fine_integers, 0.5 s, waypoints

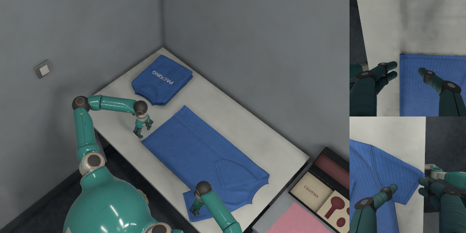R 362 -220 106, 0 0 -100, -100 1 0, 44, tips 0 -31 146, 12 30 146, -12 30 146. L 453 305 109, 0 0 -100, 100 0 0, 44, tips 0 31 145, 12 -30 147, -12 -30 147. Base. Camera -138 -559 1801, 39 40 -83, 72 -70 0
36170,-22007,10555,22127,-22245,-22,4368,0,-3067,14565,1152,3003,14642,-1151,3020,14631,45297,30520,10933,22225,22173,-41,4363,0,3078,14548,1151,-2990,14665,-1152,-2999,14670,0,0,0

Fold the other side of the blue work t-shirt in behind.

34382,-20581,5906,22145,-22246,-49,4363,0,-3077,14562,1151,3014,14636,-1152,3031,14625,45977,29763,6227,22203,22167,-29,4391,0,3089,14545,1151,-3001,14658,-1152,-3038,14665,22,-1,0
